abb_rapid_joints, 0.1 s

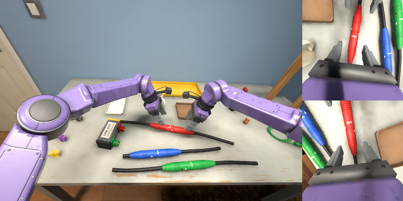R joints 100 54 80 96 83 86 -63, 545 -152 84, 6 29 -96, 98 -21 0, 60. L joints 109 4 58 59 128 74 -86, 574 -29 86, -11 -49 -86, -98 21 0, 60. Torso joints 575. Base. Camera 135 65 565, 76 -5 -64, -3 -100 5
T_ROB_R: MoveAbsJ [99.6,54.0,80.3,96.0,83.4,85.6,-63.4], vmax, fine, tool0;
T_ROB_R: g_MoveTo 60.0;
T_ROB_L: MoveAbsJ [109.0,3.8,58.3,59.4,127.9,73.7,-86.1], vmax, fine, tool0;
T_ROB_L: g_MoveTo 60.0;
Set_torso [574.7];
Set_base [0.0,0.0,0.0];

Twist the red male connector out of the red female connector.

T_ROB_R: MoveAbsJ [99.1,54.1,80.2,96.2,83.3,85.0,-63.2], vmax, fine, tool0;
T_ROB_L: MoveAbsJ [108.7,3.8,58.3,59.9,127.9,73.0,-85.7], vmax, fine, tool0;
